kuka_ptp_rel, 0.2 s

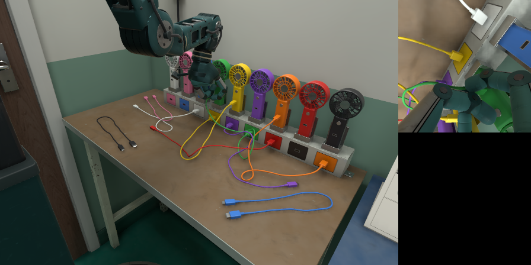R joints -13 19 75 3 -111 14, 505 87 99, 39 -2 -92, 92 0 39, 15, tips 0 29 105, 9 5 132, -8 5 132. Torso joints 831. Base. Camera -111 -419 439, 64 58 -50, 68 -73 1

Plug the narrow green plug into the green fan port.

PTP_REL {A1 -0.04, A2 0.06, A3 -0.33, A4 0.01, A5 0.24, A6 0.03}
GRIP(0.7)
SET_base({forward 0.4, left 0.0, turn_left -0.02})
